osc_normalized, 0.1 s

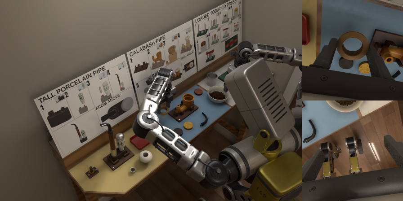R 410 -191 181, 0 0 -100, 0 -100 0, 110. L 510 155 99, 0 1 -100, 25 -97 -1, 55. Base. Camera -312 658 1109, 63 -33 -70, -47 -88 0

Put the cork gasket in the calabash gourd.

[0.000, 0.000, 0.000, 0.000, 0.000, 0.000, -1.00, 0.017, -0.136, 0.046, 0.000, 0.000, 0.000, 0.37, 0.000, 0.000, 0.000]
